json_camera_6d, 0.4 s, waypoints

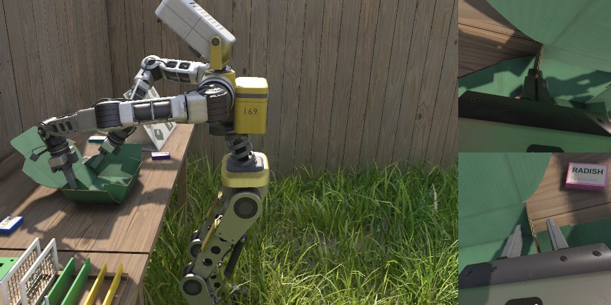R -521 38 1714, -63 72 30, 4 -35 94, 42. L -531 110 1488, 26 91 32, 4 -35 94, 2. Base. Camera 1483, 2 -94 -35
{"right": {"position": [-0.521, 0.038, 1.714], "rotation": [-0.779, -0.598, -0.186, 0.042, -0.347, 0.937], "gripper": 0.042}, "left": {"position": [-0.531, 0.110, 1.488], "rotation": [-0.966, 0.228, 0.126, 0.041, -0.345, 0.938], "gripper": 0.002}, "base": [0.000, 0.000, 0.000]}

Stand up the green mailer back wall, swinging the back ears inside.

{"right": {"position": [-0.470, 0.045, 1.715], "rotation": [-0.799, -0.574, -0.179, 0.043, -0.351, 0.935], "gripper": 0.042}, "left": {"position": [-0.511, 0.116, 1.488], "rotation": [-0.999, -0.046, 0.024, 0.039, -0.341, 0.939], "gripper": 0.000}, "base": [0.000, 0.000, 0.000]}
